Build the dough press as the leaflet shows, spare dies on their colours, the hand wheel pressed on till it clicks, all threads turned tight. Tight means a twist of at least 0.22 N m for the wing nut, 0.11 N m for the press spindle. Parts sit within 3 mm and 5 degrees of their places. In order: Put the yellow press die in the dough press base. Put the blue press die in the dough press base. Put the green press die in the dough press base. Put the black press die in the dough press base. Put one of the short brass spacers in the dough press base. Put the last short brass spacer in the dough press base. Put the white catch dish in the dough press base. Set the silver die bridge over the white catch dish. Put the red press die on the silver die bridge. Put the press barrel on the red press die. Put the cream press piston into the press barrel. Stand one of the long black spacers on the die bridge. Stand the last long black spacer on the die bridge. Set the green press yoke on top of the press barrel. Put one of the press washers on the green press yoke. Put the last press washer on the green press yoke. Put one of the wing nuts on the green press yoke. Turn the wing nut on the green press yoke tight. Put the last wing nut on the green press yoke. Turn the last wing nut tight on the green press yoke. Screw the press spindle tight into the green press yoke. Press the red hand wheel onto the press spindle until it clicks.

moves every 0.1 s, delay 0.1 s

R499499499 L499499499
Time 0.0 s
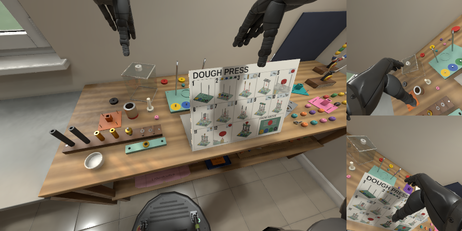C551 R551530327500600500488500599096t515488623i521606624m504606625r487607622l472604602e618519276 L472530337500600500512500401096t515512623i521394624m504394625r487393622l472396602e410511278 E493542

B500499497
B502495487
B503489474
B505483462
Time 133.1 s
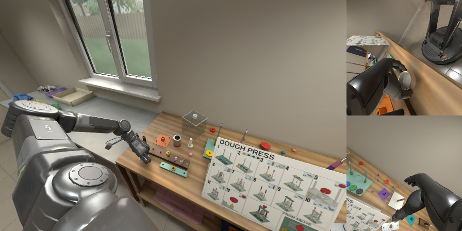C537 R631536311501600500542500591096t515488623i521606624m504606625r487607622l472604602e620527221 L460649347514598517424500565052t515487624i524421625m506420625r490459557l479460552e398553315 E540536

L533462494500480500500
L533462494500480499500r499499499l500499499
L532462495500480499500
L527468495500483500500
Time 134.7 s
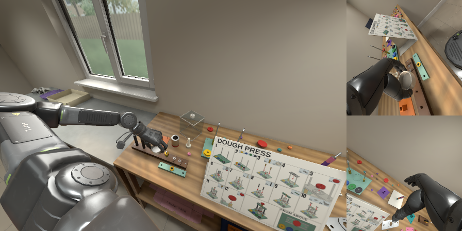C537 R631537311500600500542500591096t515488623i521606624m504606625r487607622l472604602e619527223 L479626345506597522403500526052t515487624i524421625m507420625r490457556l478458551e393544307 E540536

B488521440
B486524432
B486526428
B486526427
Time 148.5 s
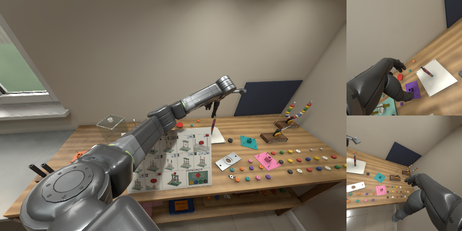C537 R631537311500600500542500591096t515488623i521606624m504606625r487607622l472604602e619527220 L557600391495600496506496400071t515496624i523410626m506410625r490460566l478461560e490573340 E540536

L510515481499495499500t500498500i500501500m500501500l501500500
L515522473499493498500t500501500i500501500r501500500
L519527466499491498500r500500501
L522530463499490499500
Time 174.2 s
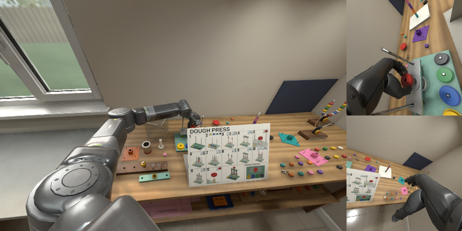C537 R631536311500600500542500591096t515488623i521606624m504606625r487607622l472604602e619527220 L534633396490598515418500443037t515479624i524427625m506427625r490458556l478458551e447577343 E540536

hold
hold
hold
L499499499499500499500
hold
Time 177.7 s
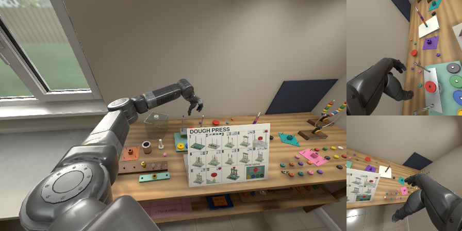C537 R631537311500600500542500591096t515488623i521606624m504606625r487607622l472604602e619527220 L535605402492599514418501442063t515492625i524414625m506414625r490460566l478460559e451567345 E540536

L482473486
L465487475
L453497469500501500500
L450502468499503500500
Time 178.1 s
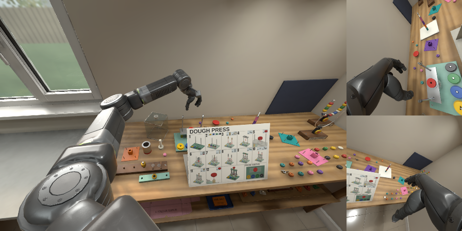C537 R631537311500600500542500591096t515488623i521606624m504606625r487607622l472604602e619527220 L528595397492599514418501442063t515492625i524414625m506414625r490460566l478460559e443563344 E540536

L451511471498505500500
L452519474497508500500
L453527478496510499500
L454531481496511499500
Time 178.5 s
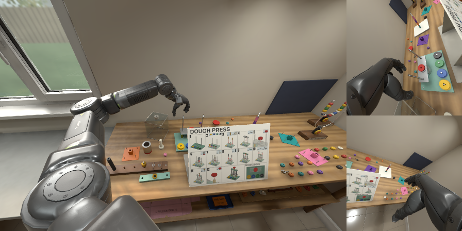C537 R631537311500600500542500591096t515488623i521606624m504606625r487607622l472604602e620527220 L509598386493599513415501448063t515492625i524414625m506414625r490460566l478460559e422563336 E540536

L454533482496512499500
L455533483496512499500
L455533483496512499500
L455533483496512499500
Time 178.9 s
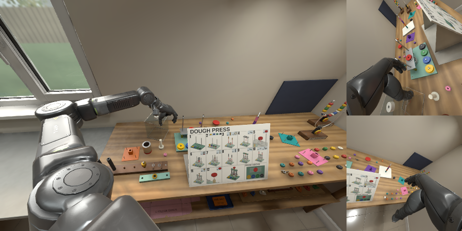C537 R631537311500600500542500591096t515488623i521606624m504606625r487607622l472604602e620527220 L491612379496600509407500463063t515492625i524414625m506414625r490460566l478460559e406559324 E540536

L455533483496512499500
L455533483497512499500e484491482
L457531484497512499500
L461530484497512499500
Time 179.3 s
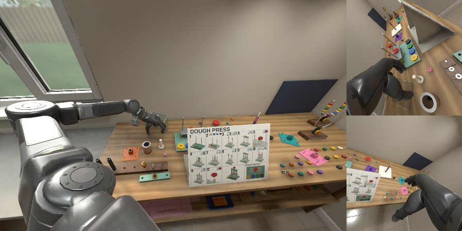C537 R631537311500600500542500591096t515488623i521606624m504606625r487607622l472604602e620527221 L473626372499600504402499478063t515492625i524414625m506414625r490460566l478460559e398554315 E540536

L470526488497509499500
L482520492499506500500
L492511496
hold
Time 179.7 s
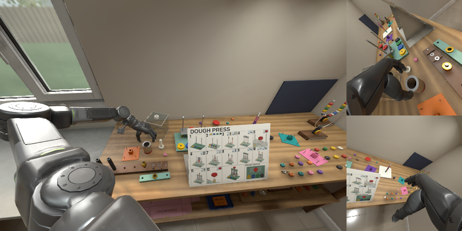C537 R631536311500600500542500591096t515488623i521606624m504606625r487607622l472604602e620527221 L460636368500600501400500490063t515492625i524414625m506414625r490460566l478460559e396553312 E540536

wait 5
L501499499
hold
hold
hold
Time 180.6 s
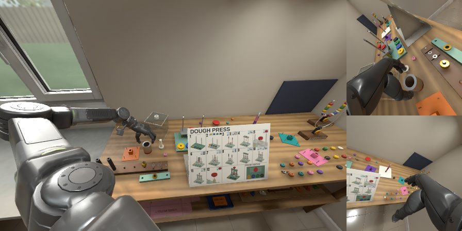C537 R631536311500600500542500591096t515488623i521606624m504606625r487607622l472604602e620527221 L460638367500600501400500491063t515492625i524414625m506414625r490460566l478460559e396553313 E540536

L500505499499500500500
L500511499
L500514499
L501513499
L501511499
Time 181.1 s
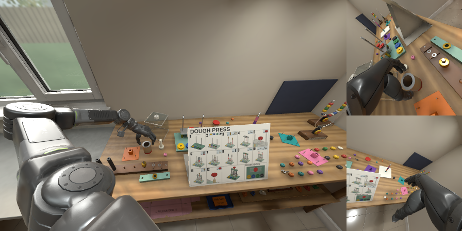C537 R631536311500600500542500591096t515488623i521606624m504606625r487607622l472604602e620527221 L460642367500600500400500491063t515492625i524414625m506414625r490460566l478460559e397554314 E540536

L500509499500499500500
L500506499
hold
hold
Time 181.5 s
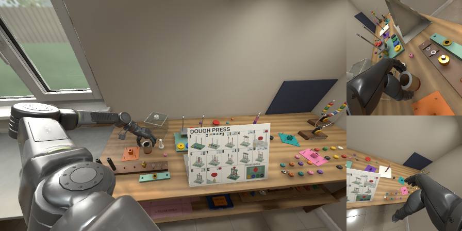C537 R631536311500600500542500591096t515488623i521606624m504606625r487607622l472604602e620527221 L460646367500600500400500491063t515492625i524414625m506414625r490460566l478460559e398555316 E540536

hold
Lt500496500i500505500m500505500
L501498499500499500500
Lt500496500i500505500m500505500
Lt500496500i500505500m500505500
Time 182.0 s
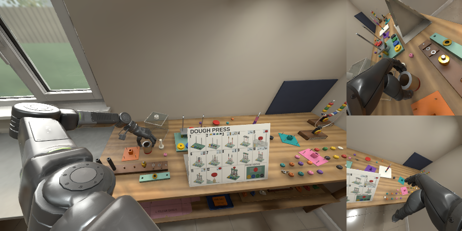C537 R631536311500600500542500591096t515488623i521606624m504606625r487607622l472604602e620527221 L460646367500600499400500490057t515490625i524418626m506418625r490460566l478460559e398556316 E540536

Lt500496500i500505500m500505500
Lt500496500i500505500m500505500
Lt500501500i500505500m500505500
Li500502500m500500499
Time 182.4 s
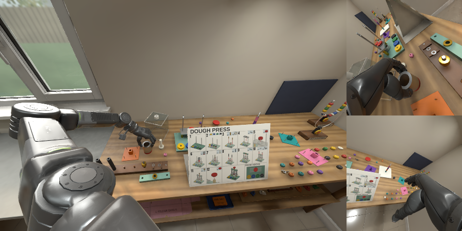C537 R631536311500600500542500591096t515488623i521606624m504606625r487607622l472604602e620527221 L460646367500600499401500490049t515487625i524423626m506423626r490460566l478460559e398555316 E540536

Lt500490499i500504499m500504499r500500499
Lt501478497i499507499m500508498r500500497l501500498
Lt502471494i499511498m499512497
Lt502474495r500500497l501499497
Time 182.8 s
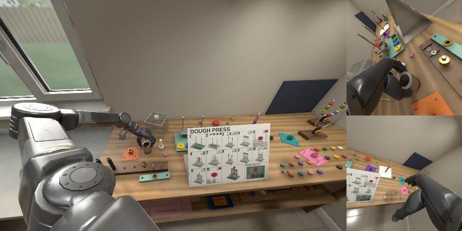C537 R631536311500600500542500591096t515488623i521606624m504606625r487607622l472604602e620527221 L460646367500600499401500490046t515486624i524425625m506425625r490460565l478460559e398555316 E540536

Lt502473494i499514497m500515496r500500497
Ll500500498
Lr500500497l500500498
L502493498
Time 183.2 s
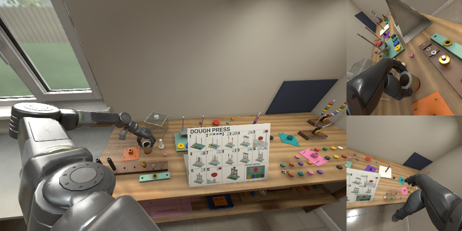C537 R631536311500600500542500591096t515488623i521606624m504606625r487607622l472604602e620527221 L460646367500600499401500490045t515485624i524426625m507425625r490460561l479460555e398555316 E540536

L504483497r500499497l500499498
L512470496500497500500
L521459494500493500500r500499498l500499498
L529452493500490500500
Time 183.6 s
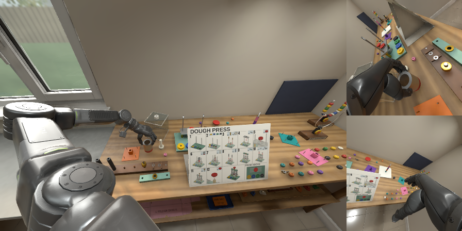C537 R632536311500600500542500591096t515488623i521606624m504606625r487607622l472604602e620527220 L463638366500600499401500487045t515485624i525426625m507425625r490459558l478459553e397554314 E540536

L532449492501489500500
L535450495500489499500r500499499l500500499
L537451499500489499500
L539455506500489500500
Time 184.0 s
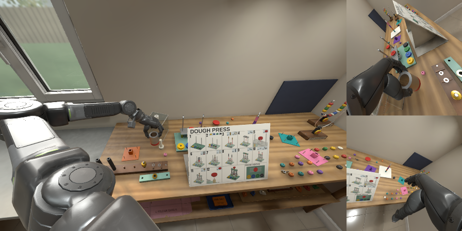C537 R632536311500600500542500591096t515488623i521606624m504606625r487607622l472604602e620527221 L476619365500600500404500473045t515485624i525426625m507425625r490458556l478458551e395551311 E540536

L542459511500490500500
L543463517500491500500
L545467522500492500500
L546469525500493500500
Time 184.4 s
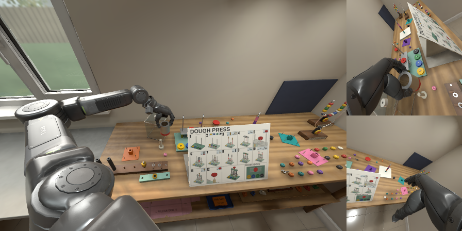C537 R631536311501600500542500591096t515488623i521606624m504606625r487607622l472604602e620527221 L493603370500600500408500460045t515485624i525426625m507425625r490458556l478458551e402556320 E540536

L545470525500494499500e544514535
L544470526500494499500e547508532
L545470526501494500500e551504530
L545475525501494500500e552502526
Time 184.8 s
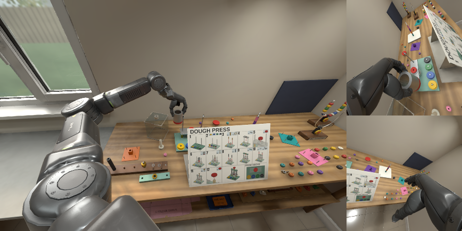C537 R631537311501600500542500591096t515488623i521606624m504606625r487607622l472604602e620527220 L511592381501600499412500452045t515485624i525426625m507425625r490458556l478458551e419562334 E540536

L547479526501493500500e556499523
L543495525501493500500e550500517
L538518522501495500500
L525540515501496500500
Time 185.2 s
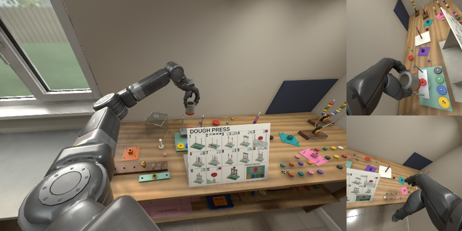C537 R631536311500600500542500591096t515488623i521606624m504606625r487607622l472604602e619527220 L528587392500600500417500445045t515485624i525426625m507425625r490458556l478458551e441562343 E540536

L512552507
L503556501
L499555499
L499549498
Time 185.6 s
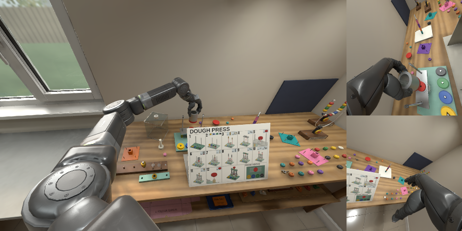C537 R631536311500600500542500591096t515488623i521606624m504606625r487607622l472604602e619527220 L534608395500600500418500443045t515485624i525426625m507425625r490458556l478458551e446570344 E540536

L500537498t503473494r499499499e499512497
L500523498e501506499
L500508499
hold
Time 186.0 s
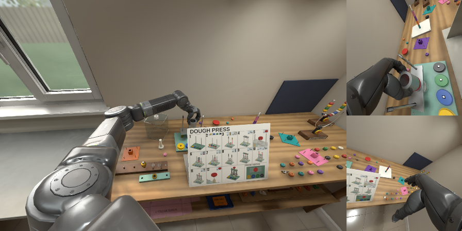C537 R631536311500600500542500591096t515488623i521606624m504606625r487607622l472604602e619527220 L534622395500600500418500443045t516485625i525426625m507425625r490457556l478458551e445575342 E540536

hold
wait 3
L499497498
hold
hold
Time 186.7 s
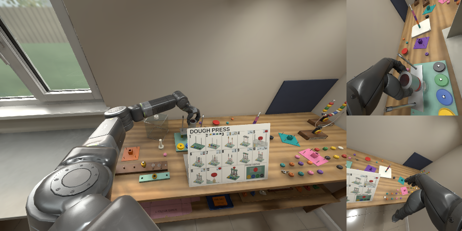C537 R631537311500600500542500591096t515488623i521606624m504606625r487607622l472604602e619527220 L533622395500600500418501443045t516485625i525426625m507425625r490457556l478458551e445576342 E540536

L500498499
hold
hold
L501498499500500501500
L501499500501500501500
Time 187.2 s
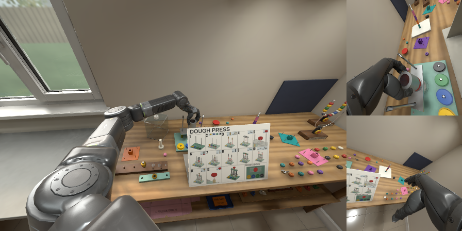C537 R631537311500600500542500591096t515488623i521606624m504606625r487607622l472604602e619527220 L533622395500600500418501443045t516485625i525426625m507425625r490457556l478458551e445576342 E540536

L501500500501500501500
L500501499
L500502498
L500503499
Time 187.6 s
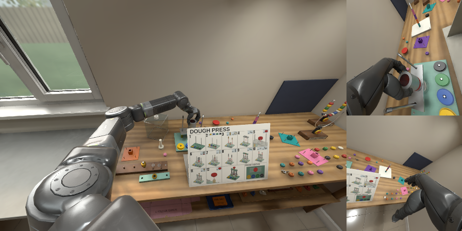C537 R631537311500600500542500591096t515488623i521606624m504606625r487607622l472604602e619527220 L534623396499600501418500442045t516485625i525426625m507425625r490457556l478458551e446576343 E540536

L500504499
L500503499
L500501498
hold
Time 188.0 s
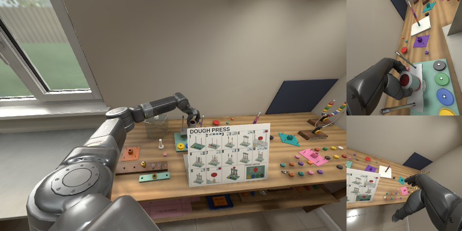C537 R631537311500600500542500591096t515488623i521606624m504606625r487607622l472604602e619527220 L534625396499600501418500443045t516485625i525426625m507425625r490457556l478458551e446577342 E540536

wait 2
L500499499t500486498i499507499m500507498
Lt500499500i500501500m500501500
Lt500501500i500499500m500499500
L500500498t500501500i500498500m500498500
Lt500501500i500497500m500498500
Lt500502500i500497500m500497500
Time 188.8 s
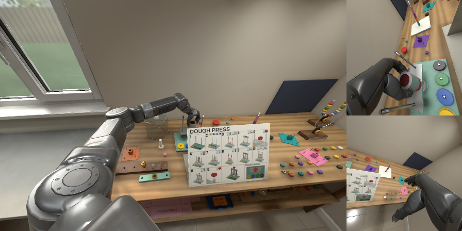C537 R631537311500600500542500591096t515488623i521606624m504606625r487607622l472604602e619527220 L534626396499600501418500442049t516488625i525424625m507423625r490457556l478458551e446577342 E540536

Lt500507500i500492500m500492500r500502504l501502502
L500496499t499506500i499491500m500491500r500501504l501502503
L500487499t499503500r500502507l501502505
L500474499
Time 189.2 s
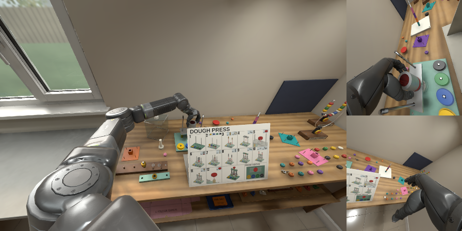C537 R631537311500600500542500591096t515488623i521606624m504606625r487607622l472604602e619527220 L534625396499600501418500443064t516493625i524415625m507415626r490459559l478460554e446577342 E540536

L499459498r500500504
L497451496500501500500m499500500r500500502l500500502
L485457488500505500500r500500502
L471473478500510500500r500500502l500500502
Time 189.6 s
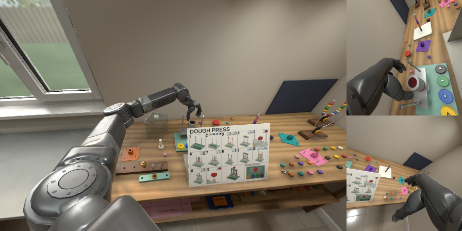C537 R631537311500600500542500591096t515488623i521606624m504606625r487607622l472604602e619527220 L533609395500600501418500443065t515493625i524413625m506413626r490459564l478461557e445572343 E540536

L459493470500514500500r500500502
L454507467499516500500l501500501e450493482
L453515466499517500500l501500501
L454516465499517500500
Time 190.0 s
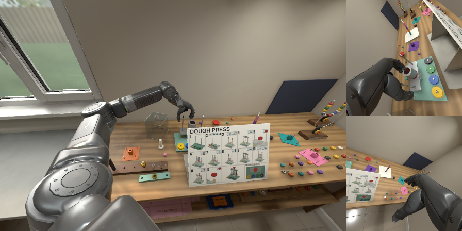C537 R631536311500600500542500591096t515488623i521606624m504606625r487607622l472604602e620527220 L517608384499600501408500460065t515493625i524413625m506413626r490459566l479461559e429569339 E540536

L454516465499517500500
L455516466499517500500
L458517472499518500500
L462519478499519500500
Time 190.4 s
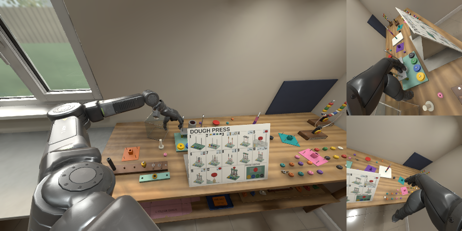C537 R631537311500600500542500591096t515488623i521606624m504606625r487607622l472604602e620527220 L499614371500600501401500483065t515493625i524413625m506413626r490459566l479461560e411564328 E540536

L471520491499520500500
L479520502499520500500
L485520508500521500500
L487520509500521500500
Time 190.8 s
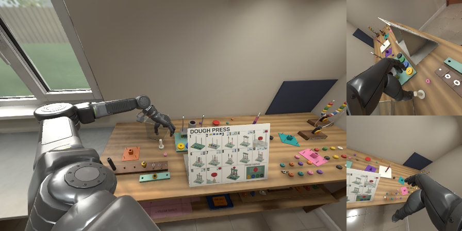C537 R631537311501600500542500591096t515488623i521606624m504606625r487607622l472604602e620527221 L488622368501600500401501511065t515493625i524413625m506413626r490459566l479461560e406561324 E540536

L487519509500520501500
L488518508500519501500
L491516506500514500500
L494514503500509500500
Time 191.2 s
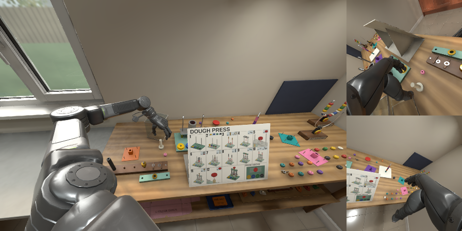C537 R631537311500600500542500591096t515488623i521606624m504606625r487607622l472604602e620527220 L483631372500600500407500537065t515493625i524413625m506413626r490459566l479461560e411566328 E540536

L497508501
L499502499
hold
hold
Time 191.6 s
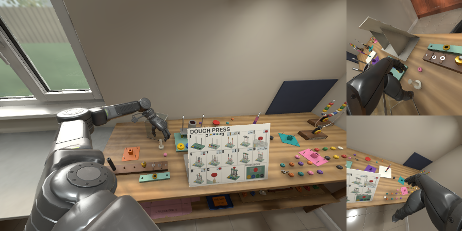C537 R631537311500600500542500591096t515488623i521606624m504606625r487607622l472604602e620527220 L481634373500600500409500542065t515493625i524413625m506413626r490459566l479461560e413569329 E540536

L500499499t500495500i500506500m500506500
L500500499t500490500i500511500m500511500
Lt500489500i500512500m500512500
Lt500490500i500512500m500512500
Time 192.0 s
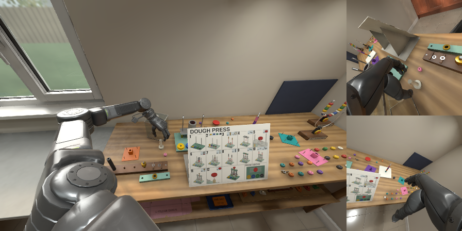C537 R631537311500600500542500591096t515488623i521606624m504606625r487607622l472604602e620527220 L481634373500600500409500542050t515487625i524421625m506421626r490459566l479461560e413569329 E540536

Lt500490500i500505500m500506500
Lt500492500i500505500m500506500
Lt500498499m500503499r500500499
L500500499500501500500t501490498i499509499m500508498r500500497l500499498
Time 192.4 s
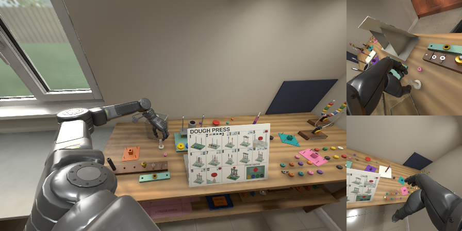C537 R631537311500600500542500591096t515488623i521606624m504606625r487607622l472604602e620527220 L481634373500600500409500542030t515476625i524430625m506431626r490459566l479461560e413569329 E540536

L500506499t500498500i500501500m500502500r500501500l500499500
L500513498t500489498i499504499m500504499r500500499l500500499
L499516498t499503501i500497501m500497501r500500501l500500501
L499515498r500500501
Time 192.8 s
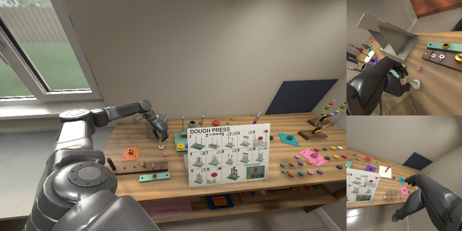C537 R631537311500600500542500591096t515488623i521606624m504606625r487607622l472604602e620527220 L481638373500600500409500542018t516468623i523435625m506436624r490460565l478461559e414570329 E540536

L500509499501500500500i501498500
hold
hold
hold
L500498499500499500500t500493500i500504500m500505500
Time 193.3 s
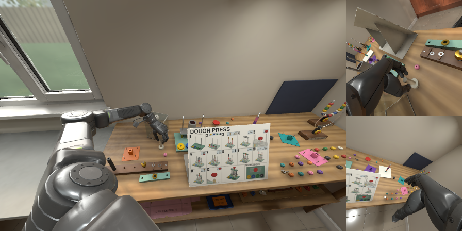C537 R631537311500600500542500591096t515488623i521606624m504606625r487607622l472604602e620527220 L481642373500600500409500543026t515474625i524433625m506433625r490460566l478460559e414571329 E540536

hold
L500499499500499500500t500494500i500504500m500505500
Lt500495500i500504500m500505500
Lt500495500i500504500m500505500
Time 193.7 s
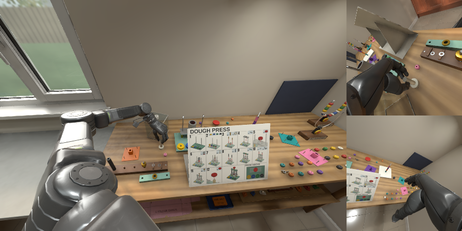C537 R631537311500600500542500591096t515488623i521606624m504606625r487607622l472604602e620527220 L481642373500600500409500541014t515467625i524437625m506438625r490460566l478460559e414571329 E540536

L500498498t500495500i500504500m500505500
Lt500500499i500505500m500500499
Lt500496499i499500500m500502499
Lt501488497i499503499m500505498r500500499l501500499
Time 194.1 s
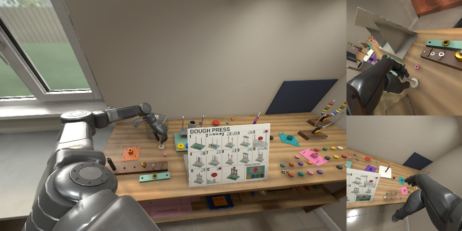C537 R631537311500600500542500591096t515488623i521606624m504606625r487607622l472604602e620527220 L481641373500600500409500541010t515466625i524441626m506440626r490460566l478460559e414571329 E540536

Lt502482495i499505498m500508497r500500497l501500497
Li499507497m500509496
Lr500500497l501500497
Lr500500497
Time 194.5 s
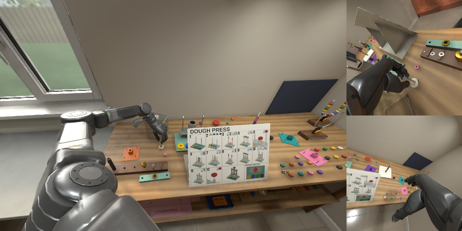C537 R631537311500600500542500591096t515488623i521606624m504606625r487607622l472604602e620527220 L481641373500600500409500541008t515463625i524441625m506441626r490460563l479460557e414571329 E540536

Ll500500498
Lr500500497l500500498
L500493499
L500482499r500499497l500499498
L500468499
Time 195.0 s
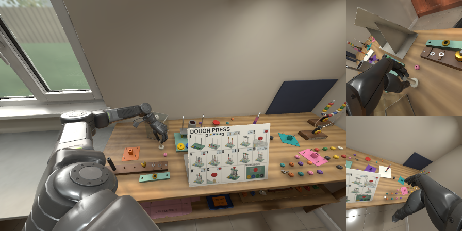C537 R631537311500600500542500591096t515488623i521606624m504606625r487607622l472604602e620527220 L481641373500600500409500541008t515463625i524441625m507441626r490460560l479460554e414571329 E540536

L500455498
L501446498r500499498l500499498
L500442499
L503442500e500487502
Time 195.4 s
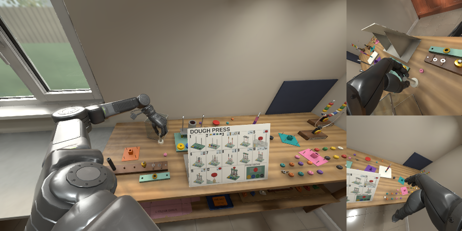C537 R631537311500600500542500591096t515488623i521606624m504606625r487607622l472604602e620527220 L481625373500600500409500541008t515463625i524441625m507441626r490459557l478459552e411566328 E540536

L508443502500498500500t501484494r499498499
L516446505500495500500t501482493i498508498m499510496
L525450509500491500500t501480492i498509497m499511495
L535457514500487500500t500486495i498507498m499509497
